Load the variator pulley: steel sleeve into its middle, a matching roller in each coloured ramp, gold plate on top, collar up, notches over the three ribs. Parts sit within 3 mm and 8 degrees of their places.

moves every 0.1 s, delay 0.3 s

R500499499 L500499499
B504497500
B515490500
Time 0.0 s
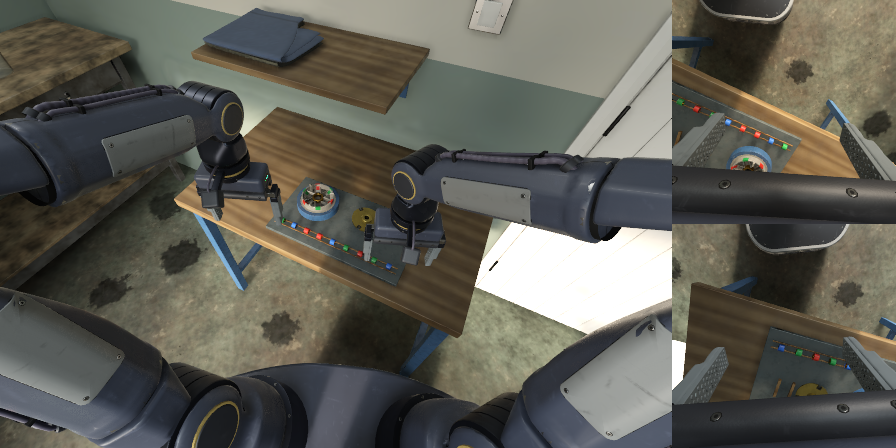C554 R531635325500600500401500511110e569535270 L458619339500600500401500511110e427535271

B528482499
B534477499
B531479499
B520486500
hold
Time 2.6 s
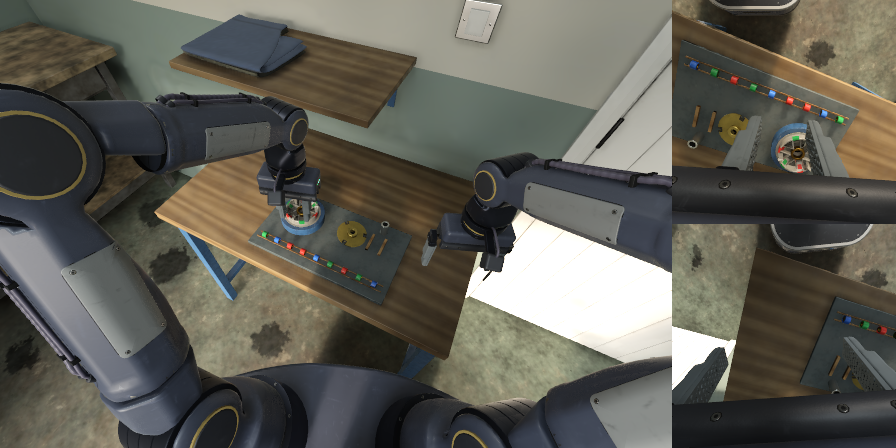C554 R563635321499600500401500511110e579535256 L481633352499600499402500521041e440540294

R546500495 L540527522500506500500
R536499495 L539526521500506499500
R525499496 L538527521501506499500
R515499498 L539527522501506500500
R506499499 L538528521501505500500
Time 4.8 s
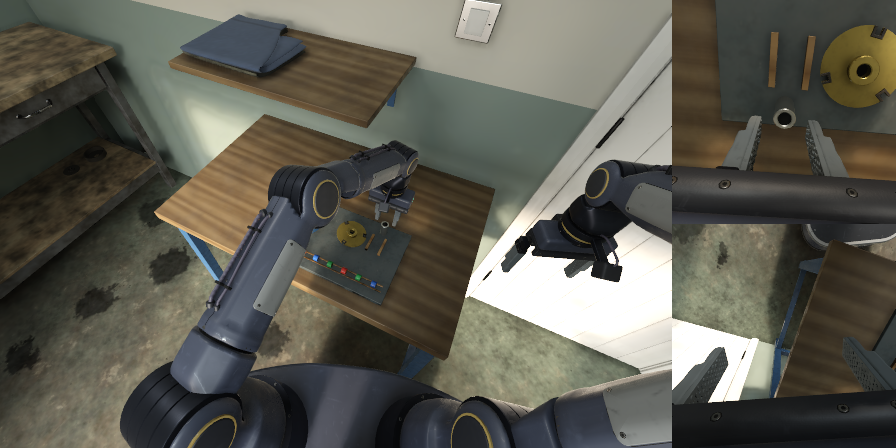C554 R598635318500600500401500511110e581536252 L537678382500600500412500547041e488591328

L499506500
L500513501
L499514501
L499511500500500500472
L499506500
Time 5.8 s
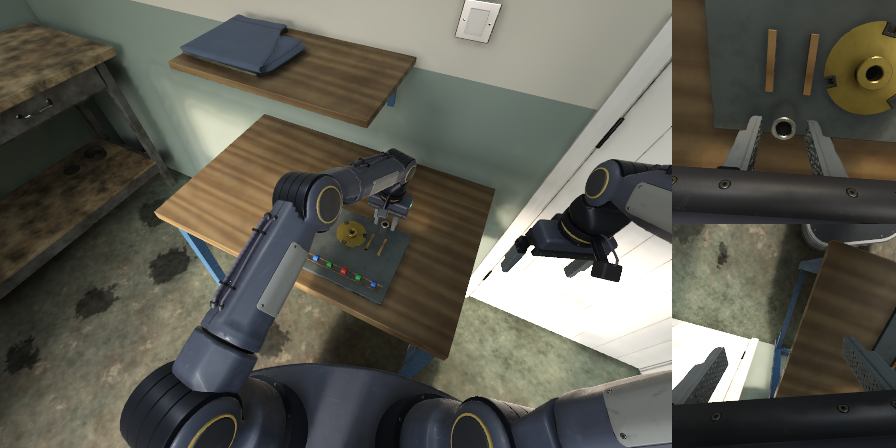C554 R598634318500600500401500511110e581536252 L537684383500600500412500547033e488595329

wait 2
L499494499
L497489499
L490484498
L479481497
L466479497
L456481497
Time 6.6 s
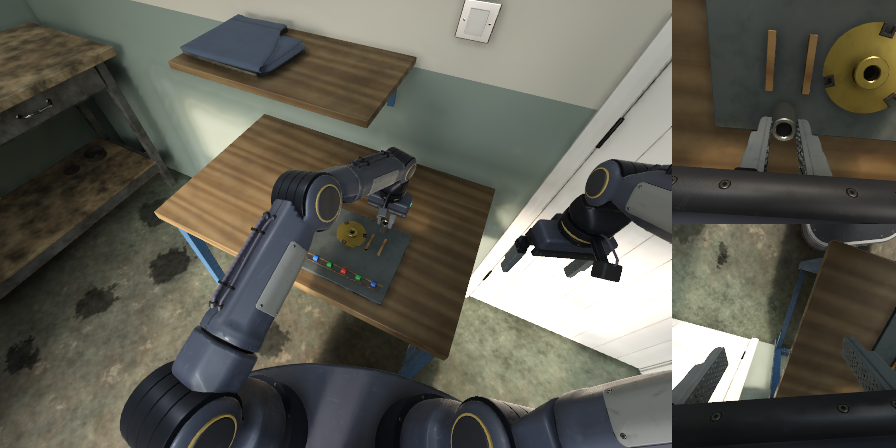C554 R598634317500600500401500511110e581536252 L537682383500600500412500547022e488593329

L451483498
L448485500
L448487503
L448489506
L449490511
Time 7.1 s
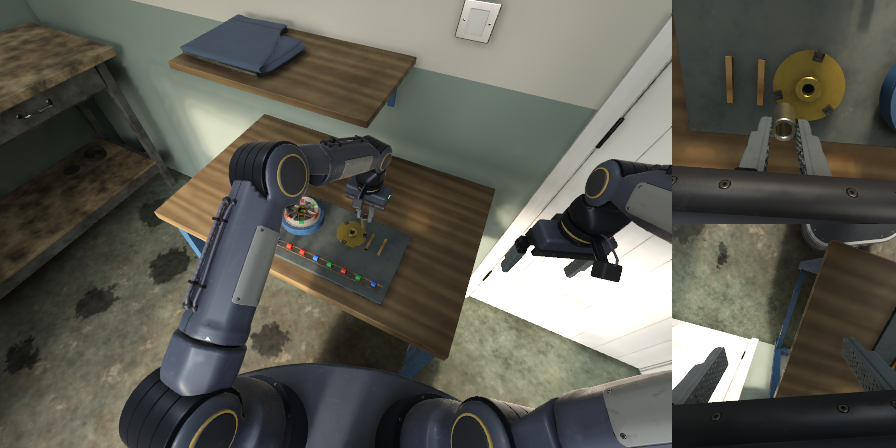C554 R598634317500600500401500511110e581536252 L519673382500600500412500547022e474578329

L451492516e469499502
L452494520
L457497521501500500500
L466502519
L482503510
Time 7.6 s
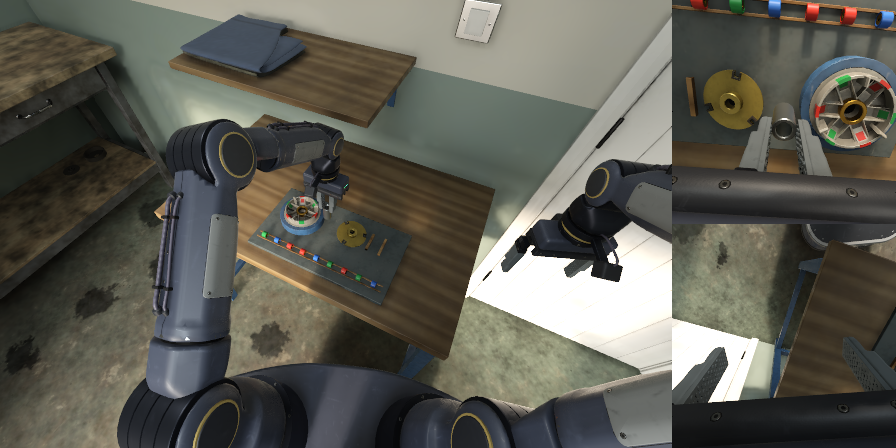C554 R598634318500600500401500511110e582536252 L492668388500600500412500547022e456571328

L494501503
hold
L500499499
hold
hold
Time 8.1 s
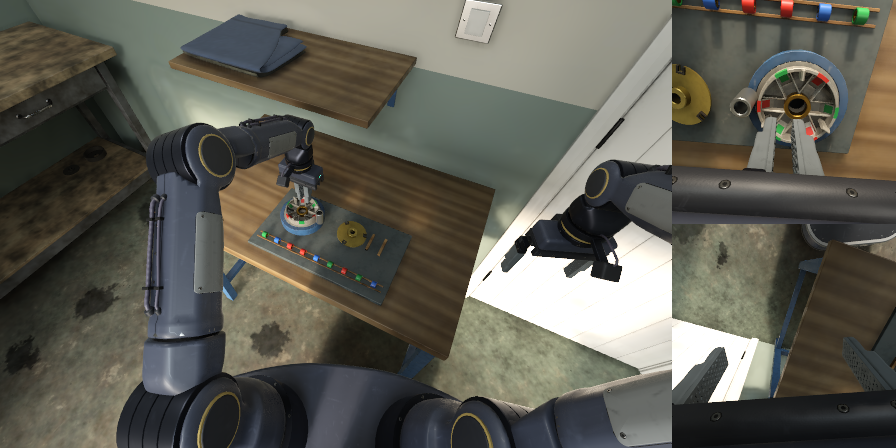C554 R598635317500600500401500511110e582536252 L478668395500600501412500547013e449574330

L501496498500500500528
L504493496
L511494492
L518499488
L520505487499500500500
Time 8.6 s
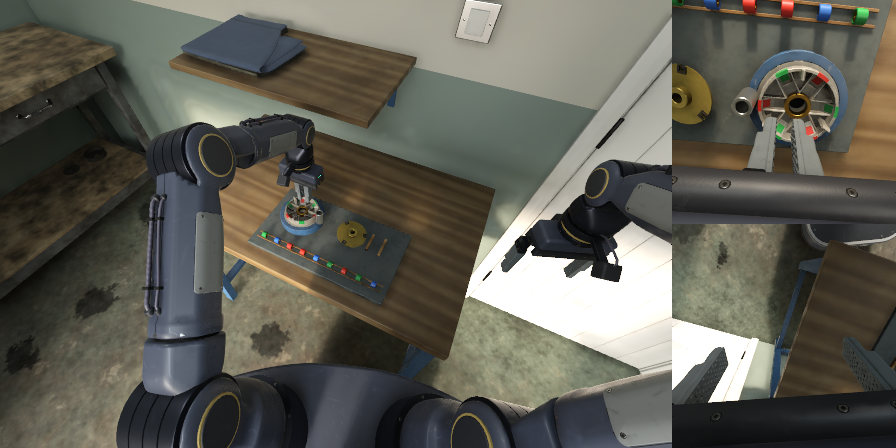C554 R598635317500600500401500511110e582536252 L478667395500600501412500547013e449574330

L519509488
L513511492
L506508495
L501504497
hold
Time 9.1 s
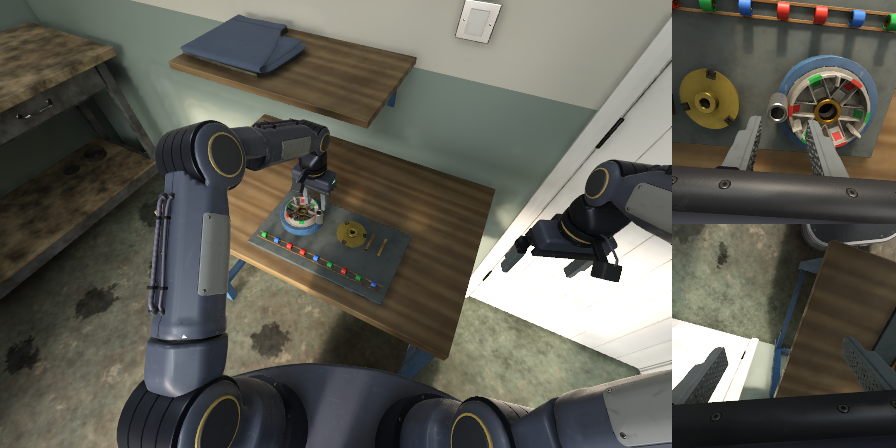C554 R598635318500600500401500511110e582536252 L488669390500600500412500547041e453573329

hold
L499507500
L499513500
L499515499
L499511499500500500472
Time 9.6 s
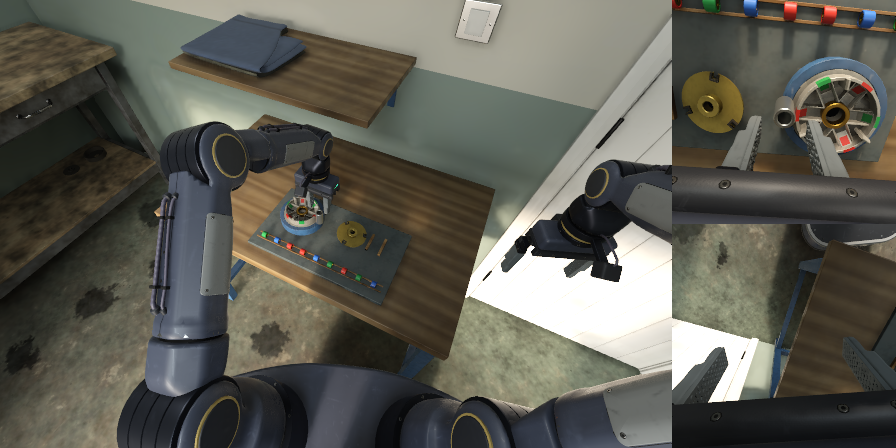C554 R598635318500600500401500511110e582536252 L488671389500600500412500547041e455573330

L499507499
L500503499
hold
L500500499
hold
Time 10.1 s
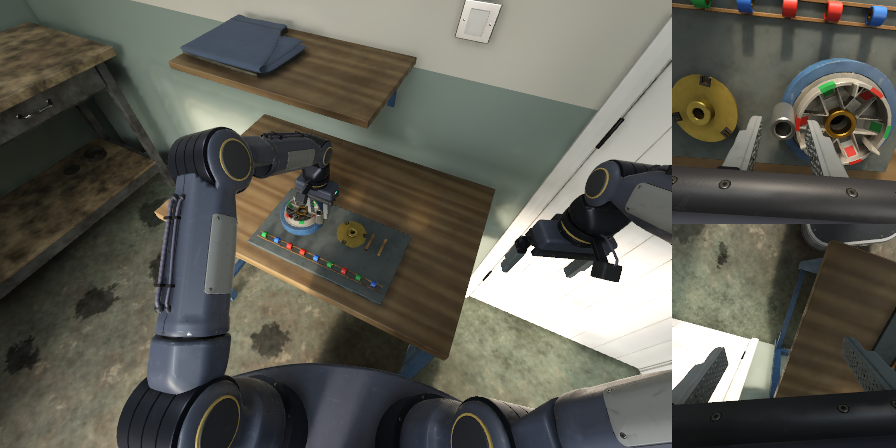C554 R598635317500600500401500511110e582536252 L488677389500600500412500547033e455577331

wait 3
L500496498
L500490498
L499480500
L495474502
L483477510
L471486517
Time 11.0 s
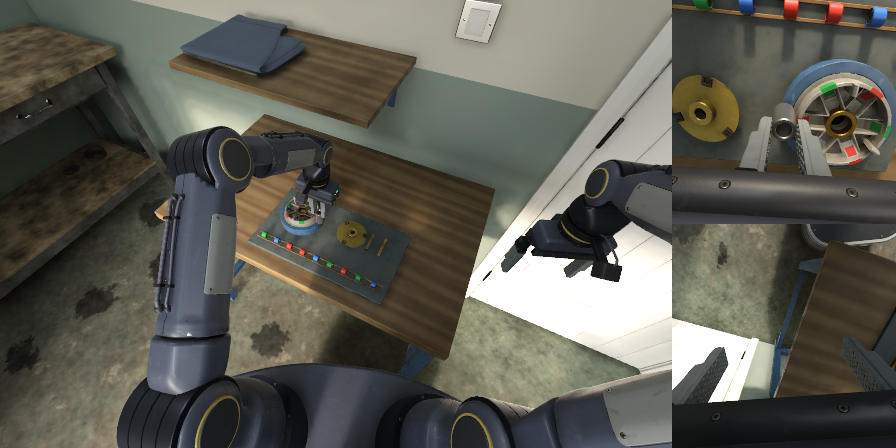C554 R598635317500600500401500511110e582536252 L488676389500600500412500547022e455576331

L468497519
L473504516
L484507509
L492507504
L497504501
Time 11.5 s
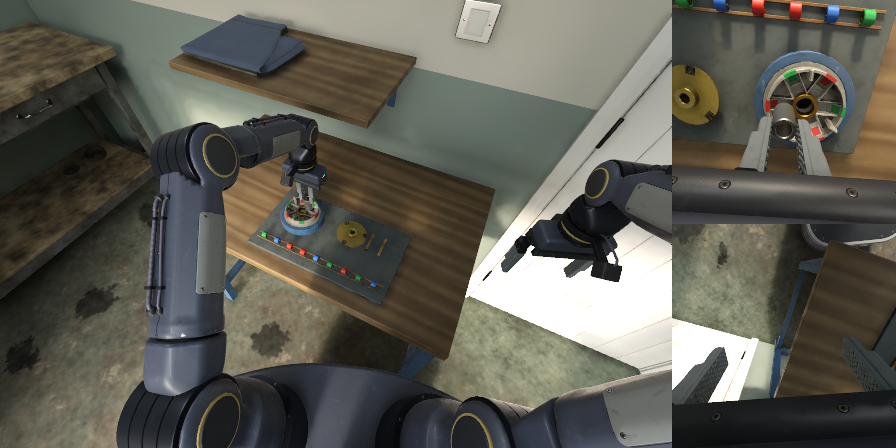C554 R598635318500600500401500511110e582536252 L480667394500600500412500547022e450575331

L498500500501500500500
L499499499
hold
L500500499
L500504499
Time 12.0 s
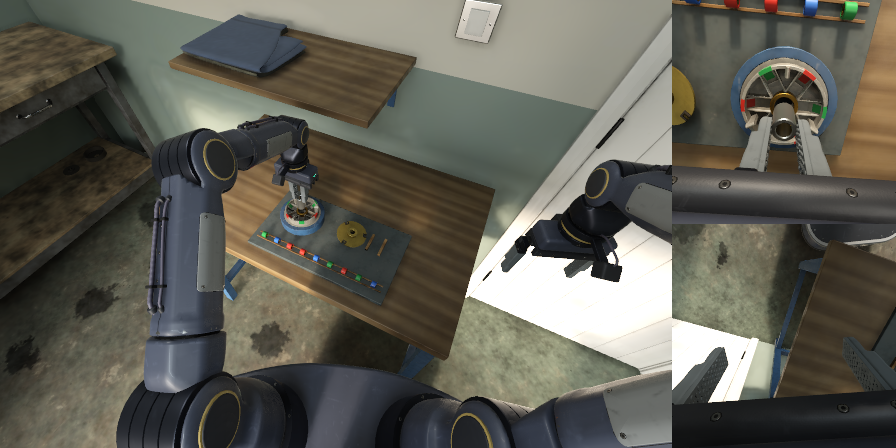C554 R598635317500600500401500511110e582536252 L474671398500600500412500547022e449578332

L500509499
L499509499
L500508499
L500510498
L500514499
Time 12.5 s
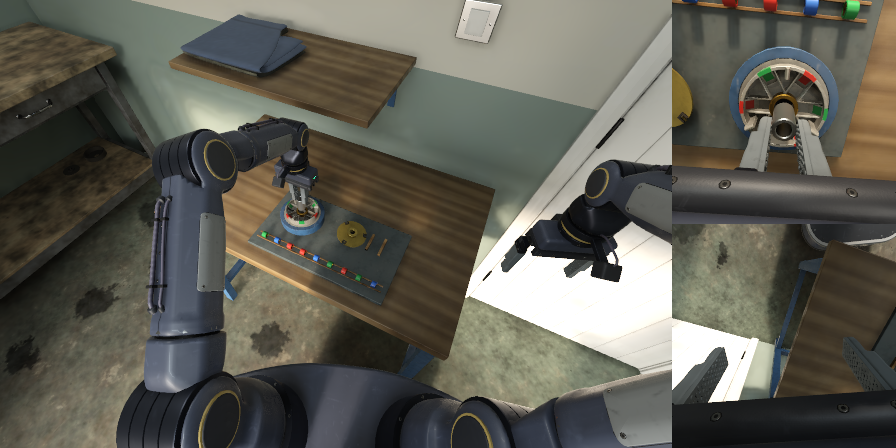C554 R598635317500600500401500511110e582536252 L474673398500600500412500547022e449579332

L499516499
L499516499
L499512499
L499507499500500500512
hold
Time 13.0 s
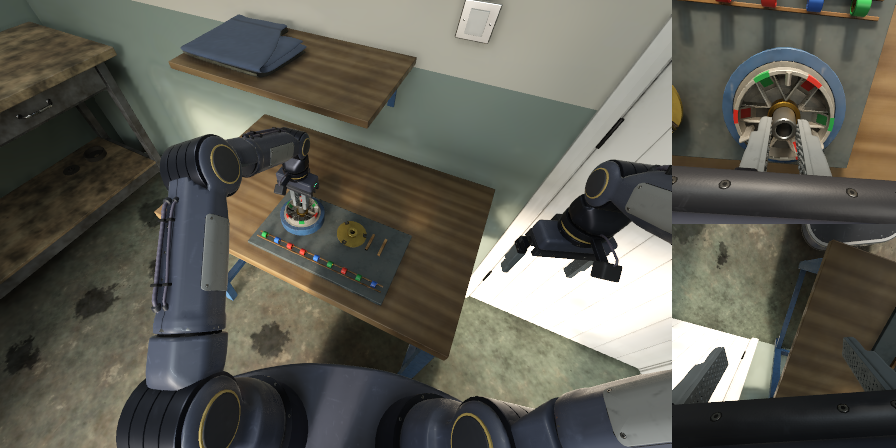C554 R598635317500600500401500511110e582536252 L474680398500600500412500547022e449582334

hold
hold
L500499499
hold
hold
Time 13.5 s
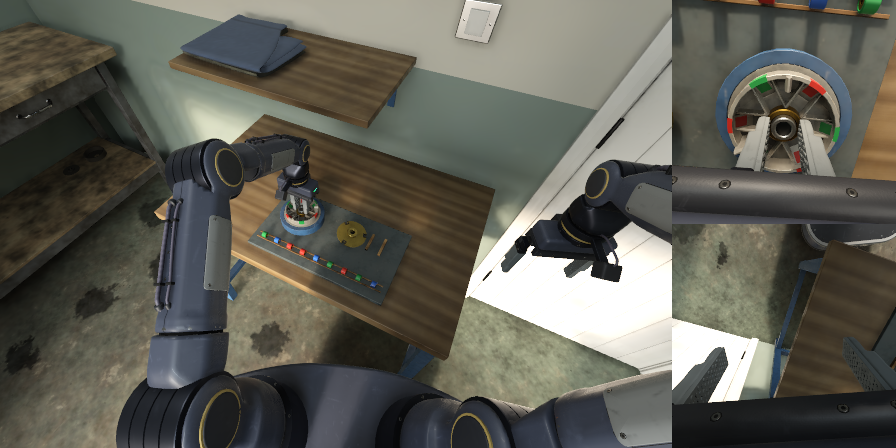C554 R598635317500600500401500511110e582536252 L474684398500600500412500547033e449585335

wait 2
L499495499
L499489499500500500494
L499481496
L498477490
L493482475
L489494459
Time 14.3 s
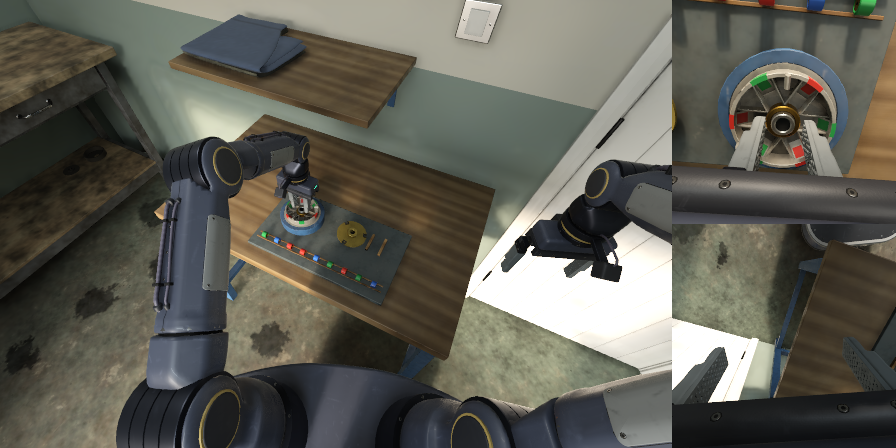C554 R598635317500600500401500511110e582536252 L474681398500600500412500547034e449583334

L487505453
L487512454
L490516462
L493517472
L495514483e496502501
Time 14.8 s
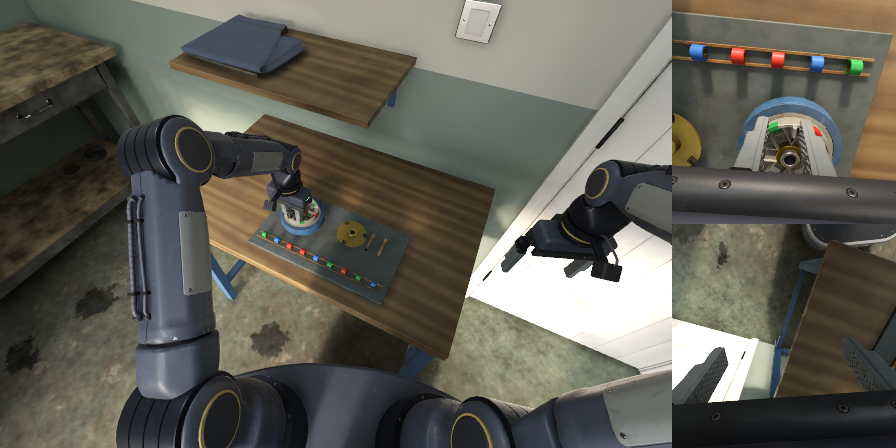C554 R598635317500600500401500511110e582536252 L470676383500600501412500547028e444569327

L498510492e497505503
L499505497
hold
hold
L500506499
